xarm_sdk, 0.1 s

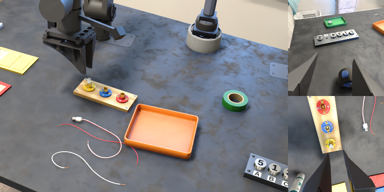R 318 -247 81, 14 2 -99, 99 -10 14, 30. L 297 334 105, 83 -37 -42, -48 -86 -19, 75. Camera 1079 53 705, -74 -15 -66, -25 97 6
right.set_servo_cartesian([318.2, -247.4, 80.9, 172.1, -2.2, 84.5])
right.set_gripper_position(340)
left.set_servo_cartesian([296.5, 334.4, 105.4, -155.7, -62.6, -51.1])
left.set_gripper_position(850)

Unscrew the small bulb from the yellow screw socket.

right.set_servo_cartesian([316.0, -245.9, 71.0, 177.6, -1.2, 71.9])
